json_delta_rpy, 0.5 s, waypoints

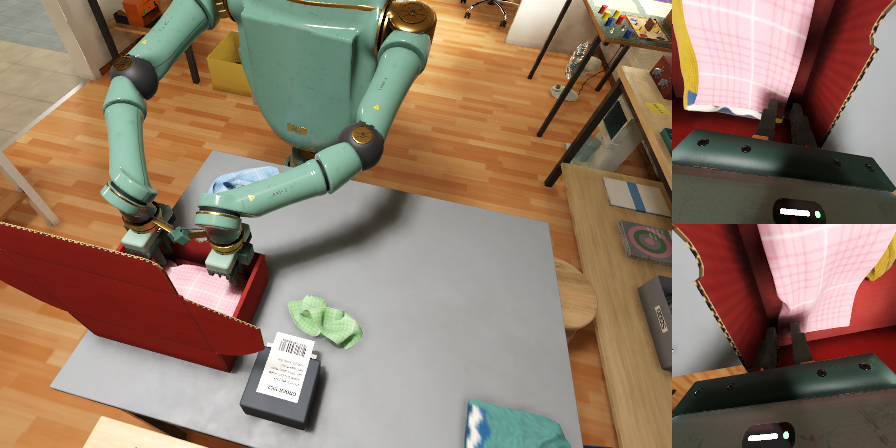R 608 -129 54, 0 -1 -100, 99 13 0, 19. L 592 51 62, 1 -1 -100, -99 -12 -1, 20. Base. Camera 920 361 784, -59 -17 -79, -35 93 6

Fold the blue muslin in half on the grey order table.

{"right": {"position": {"x": 0.0, "y": 0.0, "z": 60.0}, "rotation": {"roll": 0.5, "pitch": -0.9, "yaw": 0.0}, "grip": 0.21}, "left": {"position": {"x": -9.4, "y": -3.5, "z": 50.0}, "rotation": {"roll": 0.3, "pitch": -0.7, "yaw": 0.1}, "grip": 0.21}, "base": {"forward": 0.0, "left": -0.4, "turn_left": 0.0}}
